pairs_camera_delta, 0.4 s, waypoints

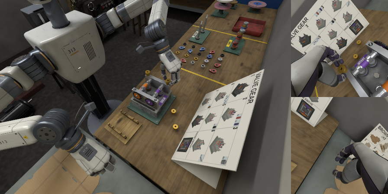R -138 225 492, 6 59 80, 83 43 -37, 24, tips 15 27 124, 23 66 126, 7 67 125, -9 40 66, -21 39 59. L 109 -81 664, 6 60 80, -65 -58 48, 26, tips 14 -26 124, 23 -68 125, 6 -67 125, -10 -40 63, -21 -39 57. Camera 657, -6 -59 -80

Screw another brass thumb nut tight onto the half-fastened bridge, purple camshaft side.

R: position x=+0 y=+0 z=+0 grip=+1 thumb thumb_x=+0 thumb_y=+0 thumb_z=+0 index index_x=+0 index_y=+0 index_z=+0 middle middle_x=+0 middle_y=+0 middle_z=+0 little little_x=+0 little_y=+0 little_z=-1 | L: position x=+0 y=+1 z=+2 rotation rx=-0.8 ry=-8.1 rz=-10.9 thumb thumb_x=+0 thumb_y=+0 thumb_z=+0 index index_x=+0 index_y=+0 index_z=+0 middle middle_x=+0 middle_y=+0 middle_z=+0 ring ring_x=+0 ring_y=+0 ring_z=+2 little little_x=+0 little_y=+0 little_z=+2
